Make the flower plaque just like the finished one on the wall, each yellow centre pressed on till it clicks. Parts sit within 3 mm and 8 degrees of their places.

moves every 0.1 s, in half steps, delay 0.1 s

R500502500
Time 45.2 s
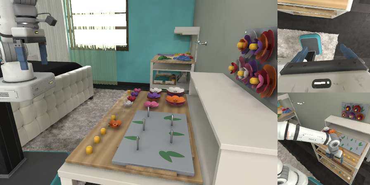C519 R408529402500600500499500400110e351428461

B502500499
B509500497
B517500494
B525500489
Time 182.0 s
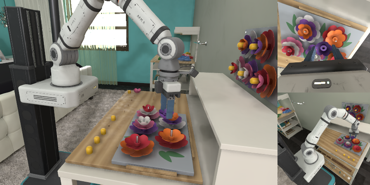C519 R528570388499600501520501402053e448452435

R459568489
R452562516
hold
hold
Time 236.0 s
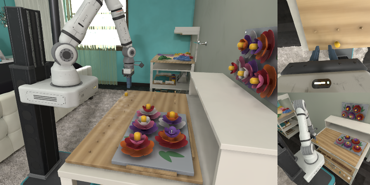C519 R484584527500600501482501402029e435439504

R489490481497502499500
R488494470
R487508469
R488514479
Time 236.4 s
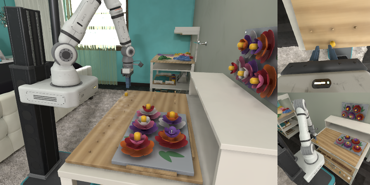C519 R483583522500600501482501402029e434438502

hold
hold
hold
hold
hold
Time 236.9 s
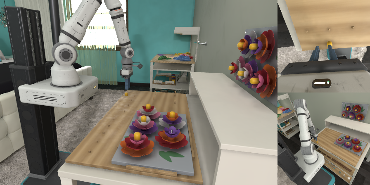C519 R482584519500600501481501402029e435438501

R497502506
hold
hold
hold
R493494492
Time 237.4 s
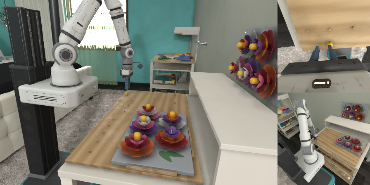C519 R482585520500600501481501402029e435438501

R490488483
R487496477497500499500
R489510481
R491512489
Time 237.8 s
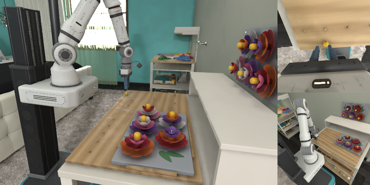C519 R481583515500600501482501402029e433436499

R495506499
hold
hold
R496518505
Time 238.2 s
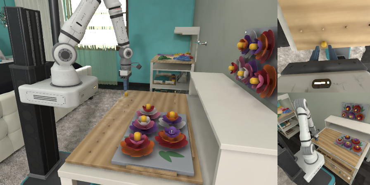C519 R480585514500600501482501402029e434437498

R495534503
R496542505496502500500
R496540505496504500500
R496526505
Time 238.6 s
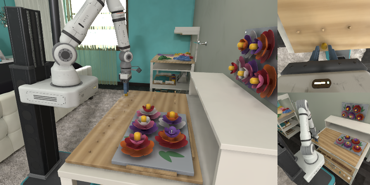C519 R480591514499600501482500402029e439440501

hold
R497502502
R497502502499506498480
hold
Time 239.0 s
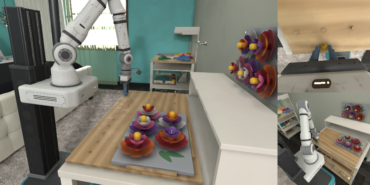C519 R480593514499600501482500402029e442442502

hold
hold
hold
hold
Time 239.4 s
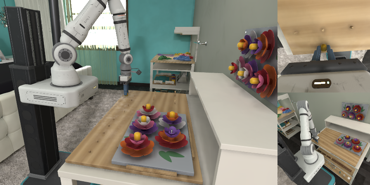C519 R480593514499600501481501402020e442442502

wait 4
R498500501
hold
R498502501
hold
hold
R497480502496500498500
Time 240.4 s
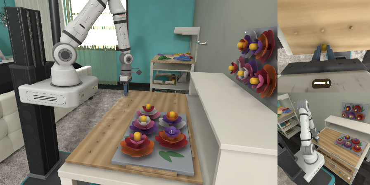C519 R480593514499600501481501402020e442442502

R497452502496498498500
R497422502
R498406497
R510410469
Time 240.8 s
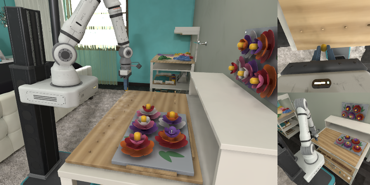C519 R480581514500600501482501402020e434436498

R522430437
R531456413
R535474404
R531486401
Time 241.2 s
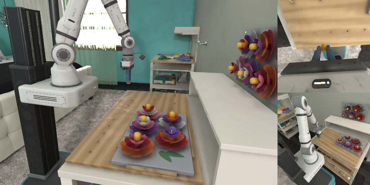C519 R486568499500600501482501402020e421429486

R529496398497500502500
R529500394
R528504392
R523506392498502501500
